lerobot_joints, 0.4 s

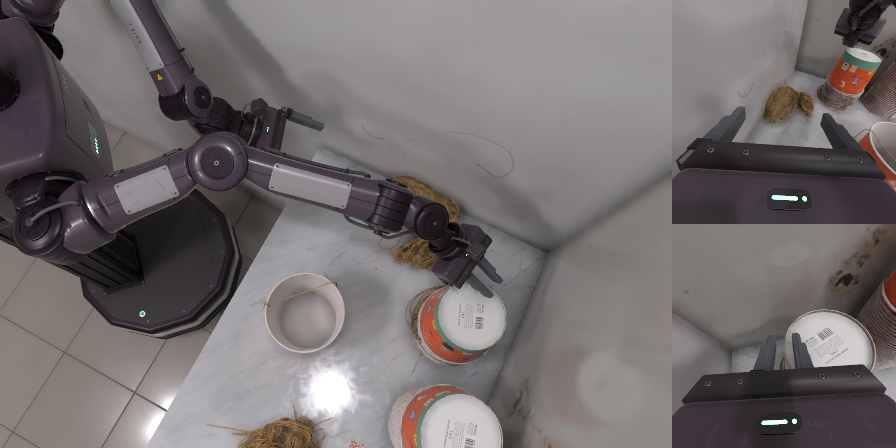R joints 100 -7 117 46 18 24 79, 780 -513 243, 50 -64 -58, -81 -59 -5, 23. L joints 136 -12 -129 108 -35 -36 5, 540 -146 244, 82 -40 -41, -43 -90 3, 110. Torso joints 650. Camera 439 -617 1262, 9 29 -95, 95 -30 0
{"right_j1.pos": 100.5, "right_j2.pos": -6.8, "right_j3.pos": 117.3, "right_j4.pos": 45.9, "right_j5.pos": 17.8, "right_j6.pos": 24.0, "right_j7.pos": 78.6, "right_grip.pos": 21, "left_j1.pos": 135.7, "left_j2.pos": -11.6, "left_j3.pos": -129.3, "left_j4.pos": 108.1, "left_j5.pos": -34.6, "left_j6.pos": -36.4, "left_j7.pos": 5.1, "left_grip.pos": 100, "t1.pos": 649.7}

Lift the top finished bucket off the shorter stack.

{"right_j1.pos": 99.1, "right_j2.pos": -6.1, "right_j3.pos": 117.5, "right_j4.pos": 44.9, "right_j5.pos": 17.0, "right_j6.pos": 23.6, "right_j7.pos": 78.9, "right_grip.pos": 21, "left_j1.pos": 135.7, "left_j2.pos": -11.6, "left_j3.pos": -129.3, "left_j4.pos": 108.2, "left_j5.pos": -34.6, "left_j6.pos": -36.4, "left_j7.pos": 5.1, "left_grip.pos": 100, "t1.pos": 649.8}
